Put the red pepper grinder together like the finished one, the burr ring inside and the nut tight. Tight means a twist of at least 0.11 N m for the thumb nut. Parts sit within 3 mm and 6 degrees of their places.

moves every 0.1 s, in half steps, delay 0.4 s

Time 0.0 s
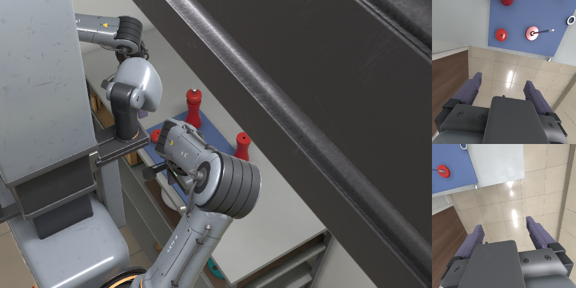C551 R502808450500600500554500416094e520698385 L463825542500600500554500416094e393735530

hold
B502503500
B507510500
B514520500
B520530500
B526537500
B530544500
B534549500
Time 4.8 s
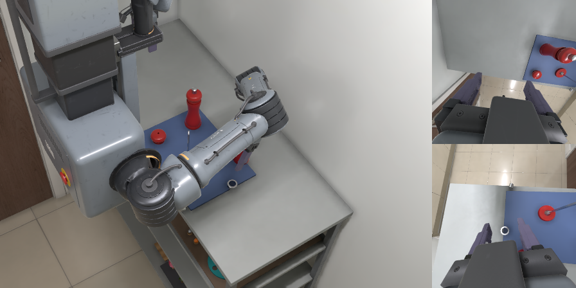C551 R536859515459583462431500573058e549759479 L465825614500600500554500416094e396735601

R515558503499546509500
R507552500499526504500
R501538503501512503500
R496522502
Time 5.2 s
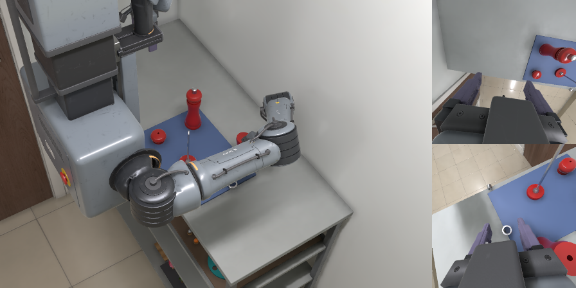C551 R540868516438577486477500597058e559771467 L465825614500600500554500416094e395735601

R497512501
R497508501
hold
hold
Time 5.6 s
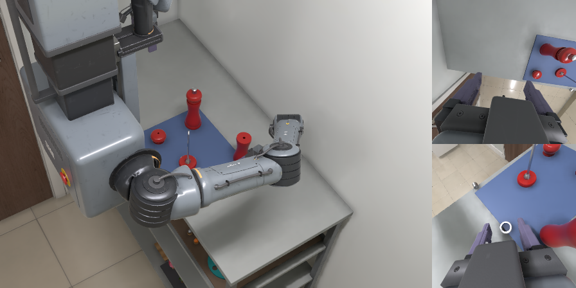C551 R541878516433574497496500600058e561783460 L465825614500600500554500416094e396735601

hold
R496518499
R491536499
R489534498
R493522500500500500460
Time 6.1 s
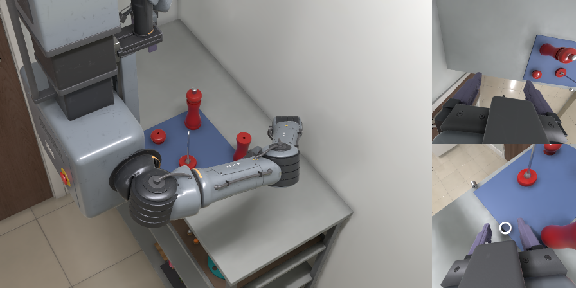C551 R541880517433574497495500600058e561784460 L465825614500600500554500416094e396735601

R497514501501500498460
R497508501501500498460
R498502499500500500462
hold
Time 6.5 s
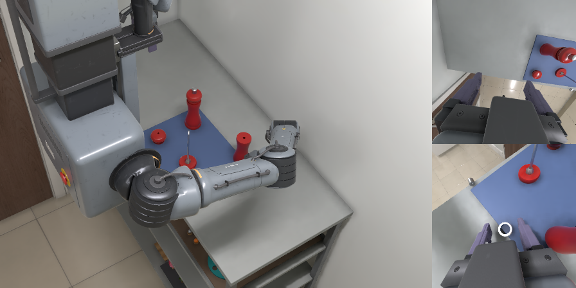C551 R539885516433574497495500600058e559788461 L465825614500600500554500416094e396735601

hold
hold
hold
R494476498
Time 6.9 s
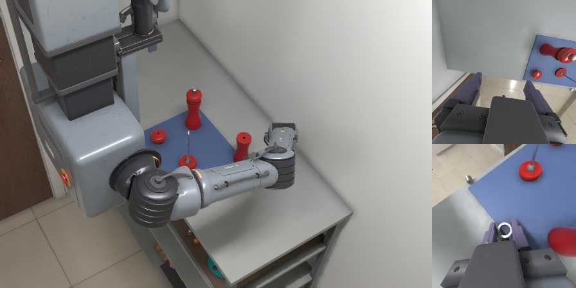C551 R539887516433574497495499600032e559789461 L465825614500600500554500416094e396735601

R486450493
R467432485500502500500
R444424479499504502500
R429422483499508502500
R427420494500510500500
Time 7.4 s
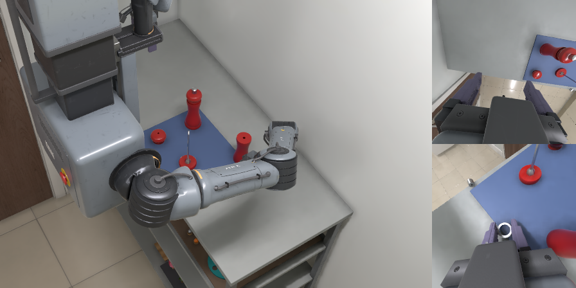C551 R537883516433574497495499600031e560788460 L465825614500600500554500416094e396735601

R425420507500510500500
R429420519501508503500
R433422534501508503500
R440426549499510502500
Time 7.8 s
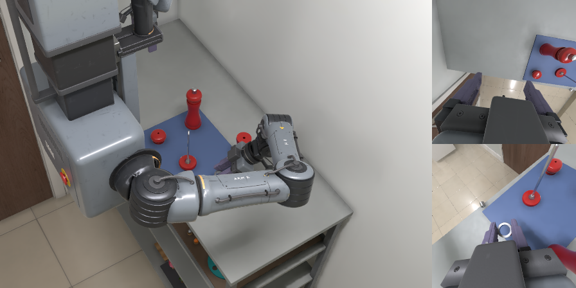C551 R525867512433575500500500600031e567782446 L465825614500600500554500416094e395735601

R448432566500510500500
R458442575500508500500
R472462573500506500500
R484484562
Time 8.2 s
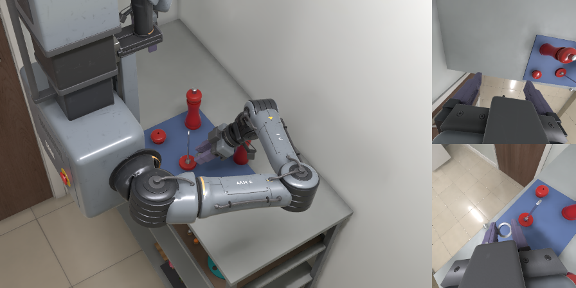C551 R510849518434575505507500600031e568780442 L465825614500600500554500416094e396735601

R494502537
R500512517
R501512506
R501508503
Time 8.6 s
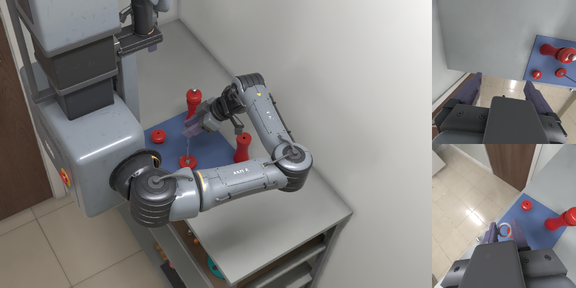C551 R502839534434575508512500599031e565777454 L465825614500600500554500416094e396735601

R500504500
hold
hold
hold
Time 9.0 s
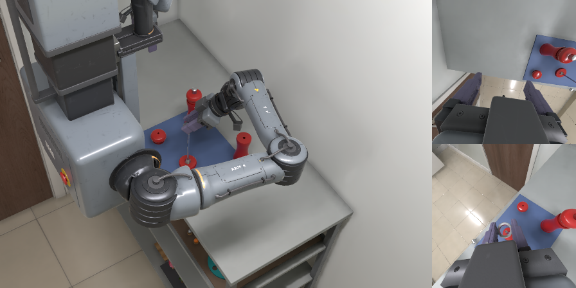C551 R501841537434575508513500599031e563777459 L465825614500600500554500416094e396735601

R500524500
R501552498
R498576499501500503500
R500590500e488538507
R502600501
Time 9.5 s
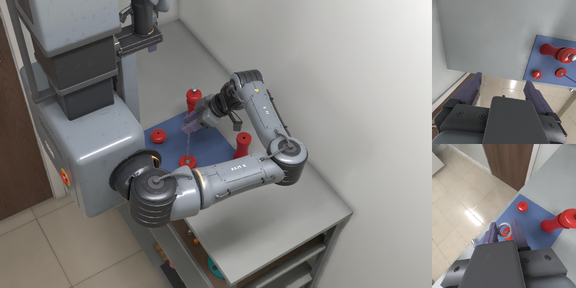C551 R501841537434575508513500599031e563778459 L465825614500600500554500416094e396735601

R502600501
R500590500
R501578498
R501558498
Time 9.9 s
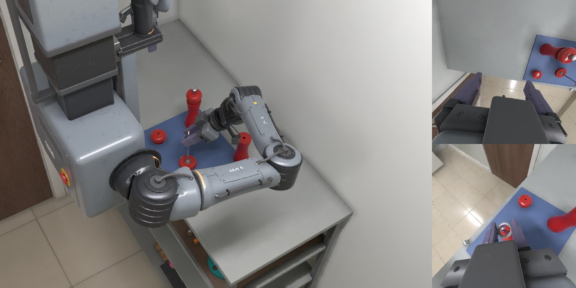C551 R501859537433574508512500599031e561785460 L465825614500600500554500416094e396735601

R500538500
R502524501
R502514501
R500510500
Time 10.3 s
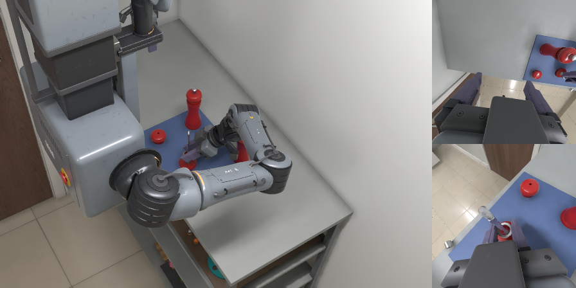C551 R501878537433574508512500599031e556794463 L465825614500600500554500416094e396735601

R498506499500500500520
R500502500
R500502500
hold
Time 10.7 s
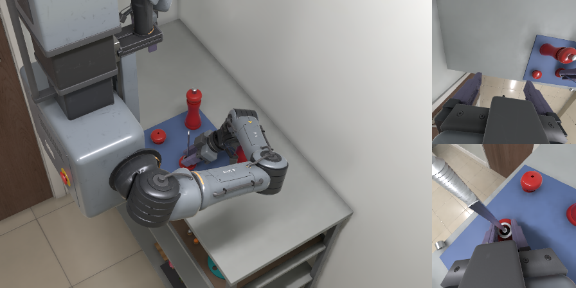C551 R502883537433574509513500599031e554797464 L465825614500600500554500416094e396735601

hold
hold
hold
hold
R506476499500500500506
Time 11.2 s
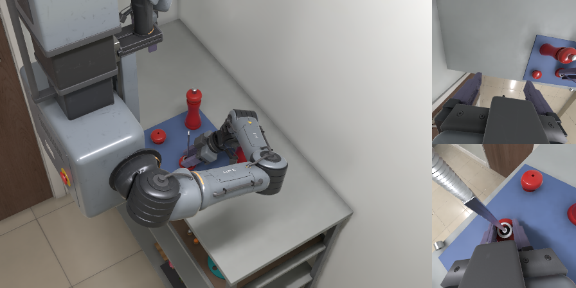C551 R502884537433574509513500599044e554797464 L465825614500600500554500416094e396735601

R513448499501502498516
R528428502499508494500
R542422502498514492508
R556428507498520489500e531454468
R565442508495526487505e526456469
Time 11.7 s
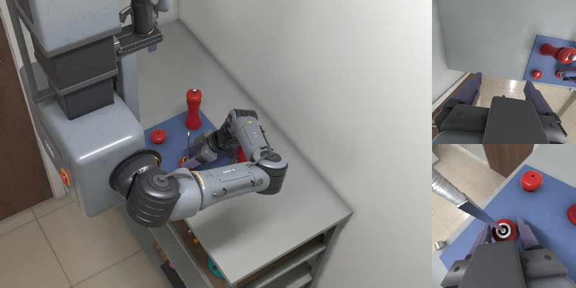C551 R502883537433574508512500599057e555797464 L465825614500600500554500416094e396735601

R570454511496528485500e521464473
R574460512496528485500e516468477
R578466510493528485500e511468483
R581470512493528485500e508468491
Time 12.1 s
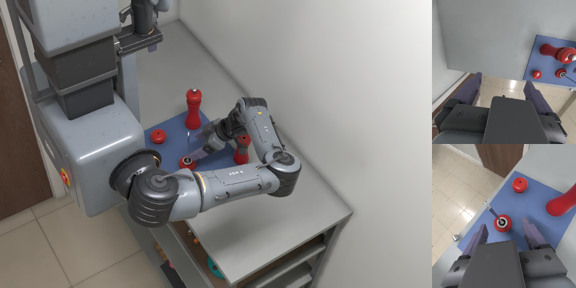C551 R509868538438577513520500598075e561788457 L465825614500600500554500416094e395735601

R584478512492528487500
R586484513492526487500
R573494514494518491500
R557506512496510495500
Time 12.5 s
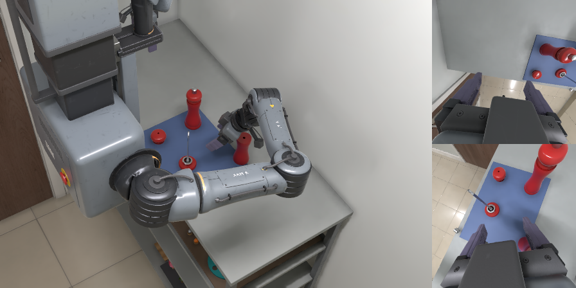C551 R527857540453585523543500590080e565780452 L465825614500600500554500416094e395735601

R533516508
R512518503
R501514503
R499508502
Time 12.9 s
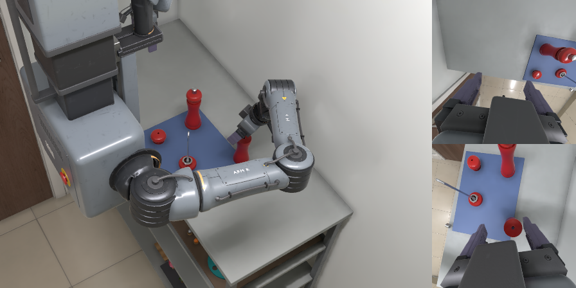C551 R545853543465590526559500581080e565775453 L465825614500600500554500416094e396735601

hold
hold
hold
R496518502
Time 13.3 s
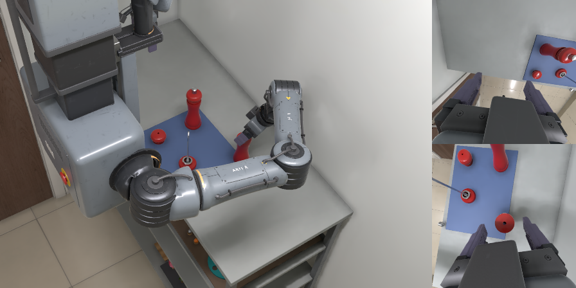C551 R549856544466591525560500580080e565776455 L465825614500600500554500416094e396735601

R493536503
R492542504
R494538505
R495528504501500498500
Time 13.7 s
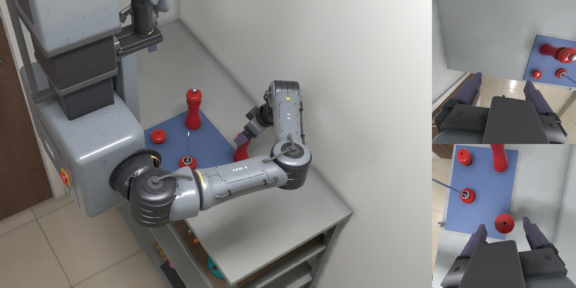C551 R549857544466591526561500580080e564776455 L465825614500600500554500416094e396735601

R496518502501500498460
R499510502500500500460
R499506502500500500460
R500502500
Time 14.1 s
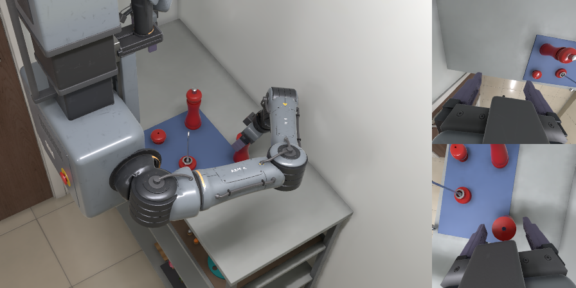C551 R548866545466591526560500580080e563781457 L465825614500600500554500416094e396735601

R501500498500500500469
hold
hold
hold
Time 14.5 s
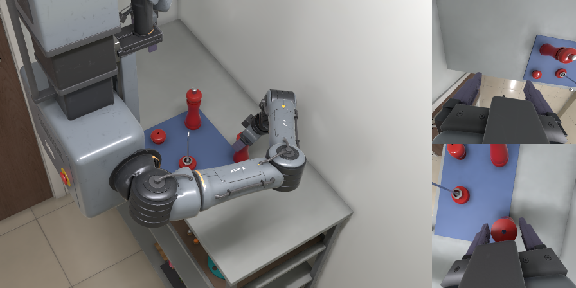C551 R547868545467591526560500580058e562782457 L465825614500600500554500416094e396735601

hold
R500474500
R497444501
R488418499e512454489
R475406495
R458404491
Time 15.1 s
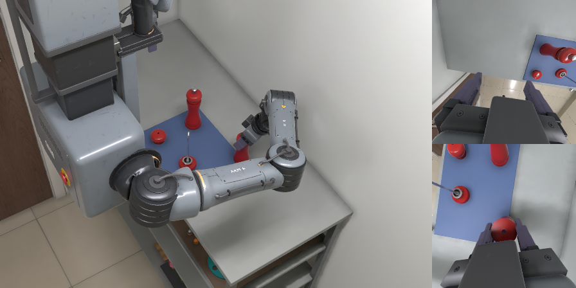C551 R548868545466591526560500580048e563782457 L465825614500600500554500416094e396735601

R444408490
R433418488
R427424486
R420430486e503466499
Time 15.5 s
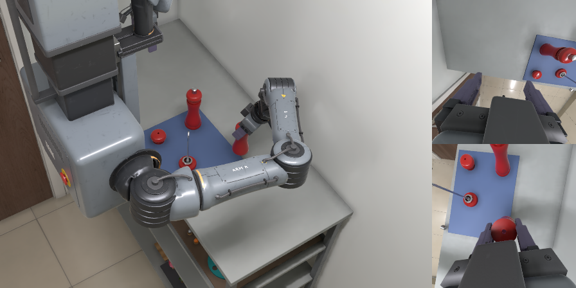C551 R545852545467591526561499580048e565774454 L465825614500600500554500416094e395735601

R414436487e497450505
R409442484e493454510
R410452482e493474514
R423474486e493492517
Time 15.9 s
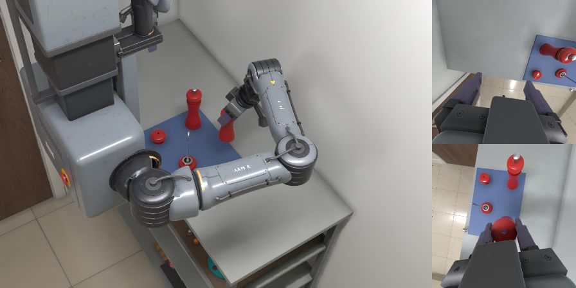C551 R531833542467591526561499580048e566767452 L465825614500600500554500416094e395735601

R439494490e493500517
R465508495
R487514498
R497514501
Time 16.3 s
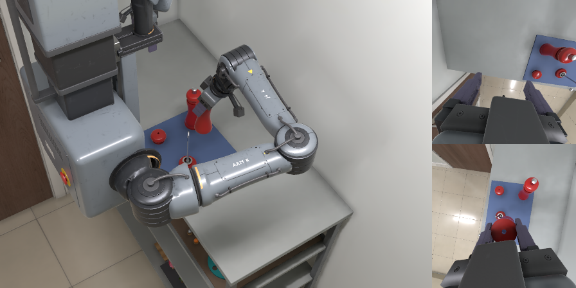C551 R513821539467591526561499580048e565758454 L465825614500600500554500416094e396735601

R500508500
hold
hold
R503522499
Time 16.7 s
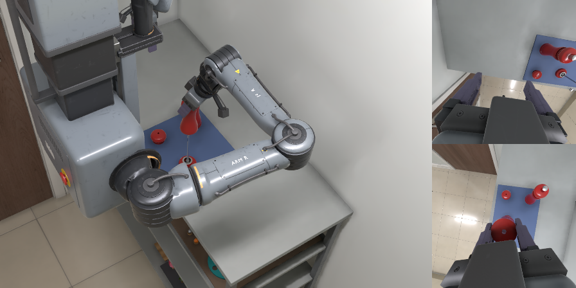C551 R502821537467591526560500580048e564759456 L465825614500600500554500416094e396735601

R503546499
R500572500499500502500
R500590500
R500598500
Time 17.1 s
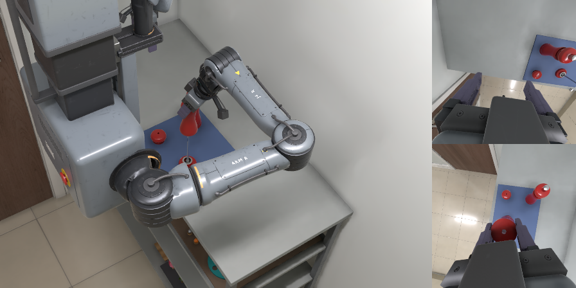C551 R502822537466591526560500580048e564760457 L465825614500600500554500416094e396735601

R500598500e496550502
R500590500
R501580498
R501560498
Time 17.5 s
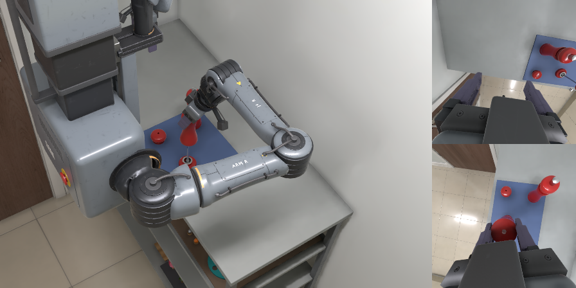C551 R503837537466591525560501580048e564769457 L465825614500600500554500416094e396735601

R500540500
R500522500
R502514501
R503510499
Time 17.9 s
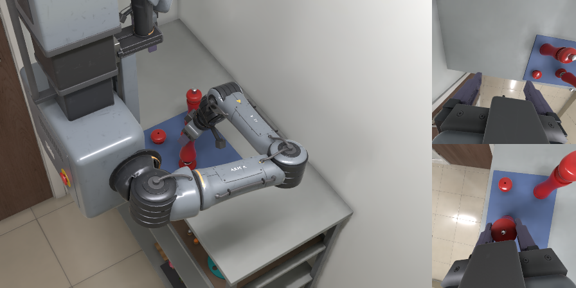C551 R503857537466591525560501580048e563780457 L465825614500600500554500416094e395735601

R500506500500500500525
hold
hold
hold
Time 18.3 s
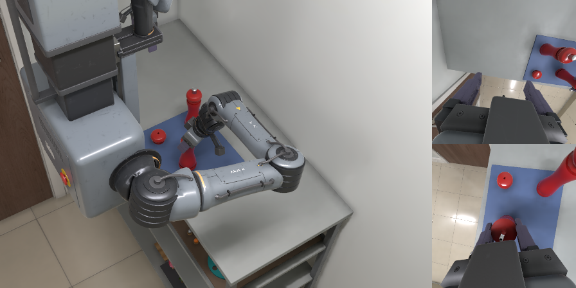C551 R503864537466591525560501580048e562784457 L465825614500600500554500416094e395735601

hold
hold
hold
hold
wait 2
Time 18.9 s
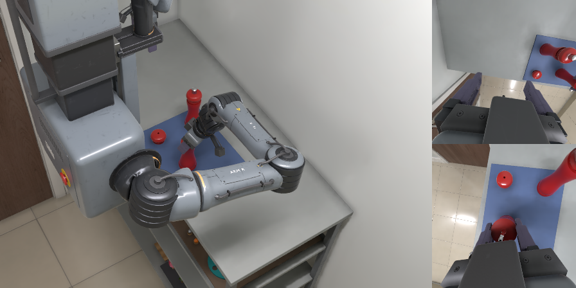C551 R503864537466591525560501580048e562784457 L465825614500600500554500416094e395735601

hold
hold
R500478500
R494458505500502500504
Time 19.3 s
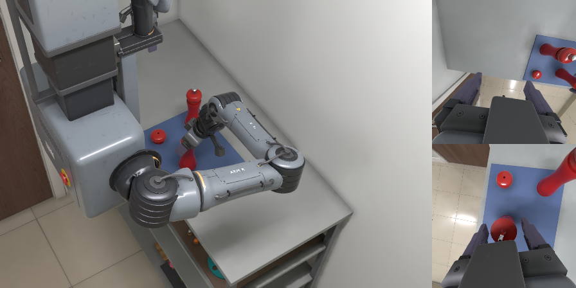C551 R503864537466591525560500580073e562784457 L465825614500600500554500416094e395735601

R470458526500510500500
R441468547500520500507e473486557
R422488565500534500500
R420512574501546498500
R429544568500550500500
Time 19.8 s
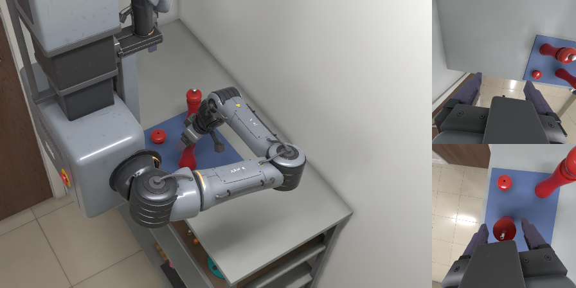C551 R502859538467591526562500579073e562782458 L465825614500600500554500416094e395735601

R446568558500548500500
R468572539501534498500
R485562521503520499500
R498544511
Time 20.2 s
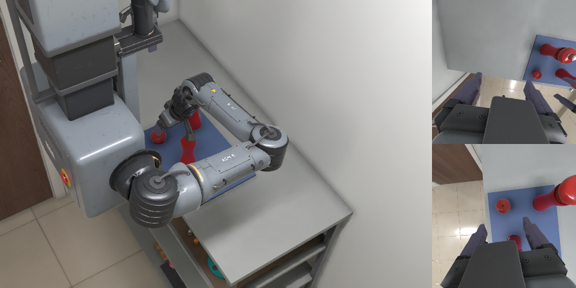C551 R485858553475591534581500558080e553783473 L465825614500600500554500416094e396735601

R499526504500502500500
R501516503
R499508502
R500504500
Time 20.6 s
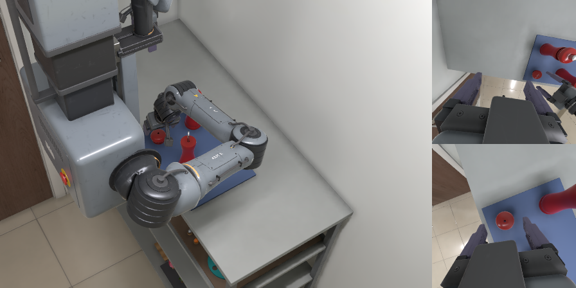C551 R479873560484591539592500539080e542794481 L465825614500600500554500416094e396735601

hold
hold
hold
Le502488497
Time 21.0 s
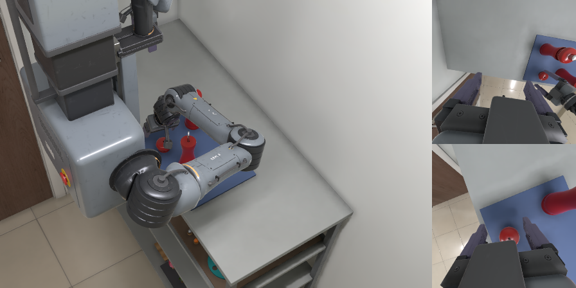C551 R479875561484591539592500539080e541796481 L465825614500600500554500416094e396735601

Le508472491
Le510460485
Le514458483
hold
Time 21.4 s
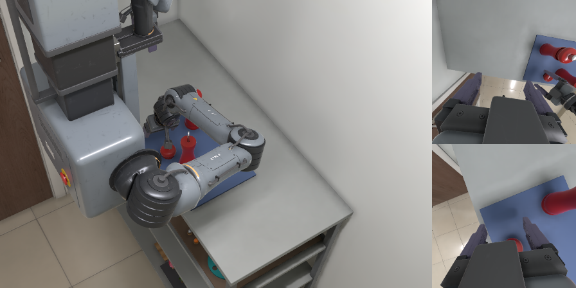C551 R479876561484591539592500539080e541796481 L465825614500600500554500416094e396735601

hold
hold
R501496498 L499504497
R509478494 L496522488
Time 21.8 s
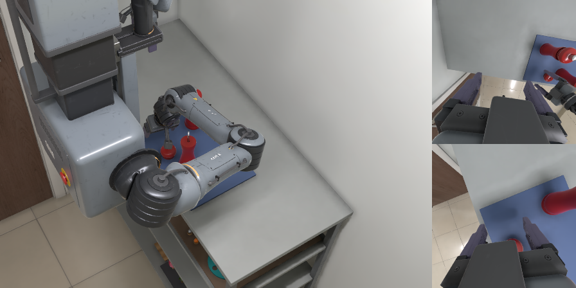C551 R479876561484591539592500539080e541796481 L465825614500600500554500416094e398728598

R519456484e528470488 L494544474501506498500
R530432470 L502560448505522489500
R541414458500502500500 L514564427509538480495e467544509
R552414446500508500500 L522560418512550472500e458554508
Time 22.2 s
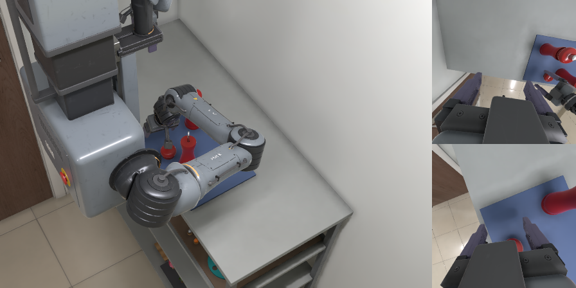C551 R479875561484591539592500539080e541796481 L465826614500600500554500416094e398727598

R563422439502514501500 L528554417510556468492e448574508
R572440433502524501500 L529550415505558465500e446582502
R580456426502532501500 L531548412502558465500e453566497
R582472423504536501500 L531546412499556466496
